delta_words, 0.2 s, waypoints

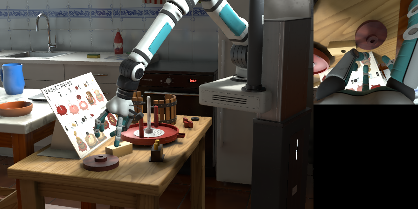R -169 470 1550, -31 95 4, -94 -31 11, 62, tips 0 3 139, 111 -36 130, 33 46 147, -33 46 147, -25 -9 108. Base. Camera 578, 0 23 97, 100 2 0

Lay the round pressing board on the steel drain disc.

R left 8 down 19 near 14 ccw 3 open 1t500500500i501500499m500500500r501499500l500500500
